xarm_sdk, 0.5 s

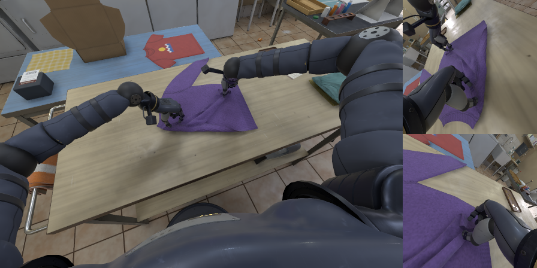R 631 -273 882, 0 0 -100, 91 -42 0, 16, tips 15 25 124, 15 69 126, 6 43 74, -10 40 66, -21 39 60. L 509 -7 881, 0 0 -100, -26 97 0, 18, tips 15 -24 125, 15 -69 125, 6 -44 74, -10 -40 66, -22 -39 59. Base. Head -15 58. Camera 117 -18 1394, 51 -14 -85, -26 -97 0
right.set_servo_cartesian([631.4, -272.9, 882.3, -179.9, -0.1, 65.2])
right.set_gripper_position(145)
right.move_thumb(15.0, 24.6, 124.1)
right.move_index(15.2, 68.6, 125.5)
right.move_middle(6.1, 43.4, 74.4)
right.move_ring(-9.8, 40.5, 65.9)
right.move_little(-21.2, 39.3, 59.7)
left.set_servo_cartesian([509.1, -6.7, 881.2, 179.9, -0.1, -165.0])
left.set_gripper_position(157)
left.move_thumb(15.1, -23.7, 124.7)
left.move_index(15.2, -69.2, 125.4)
left.move_middle(6.3, -43.7, 74.0)
left.move_ring(-9.8, -40.2, 65.9)
left.move_little(-21.6, -39.2, 59.4)
base.move(0.0, 0.0, 0.0)
head.move(-15.0, 58.1)

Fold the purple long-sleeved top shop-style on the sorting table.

right.set_servo_cartesian([630.6, -273.6, 880.3, -179.9, 0.3, 64.7])
right.set_gripper_position(147)
right.move_thumb(15.7, 24.1, 124.0)
right.move_index(15.3, 68.4, 125.2)
right.move_middle(6.3, 43.5, 73.8)
right.move_little(-20.9, 39.3, 59.8)
left.set_servo_cartesian([509.1, -6.1, 878.7, 180.3, -0.3, -164.9])
left.set_gripper_position(158)
left.move_thumb(15.1, -23.2, 124.1)
left.move_index(14.6, -69.6, 124.8)
left.move_middle(6.2, -43.5, 74.6)
left.move_ring(-9.9, -40.9, 65.8)
left.move_little(-21.3, -38.5, 59.2)
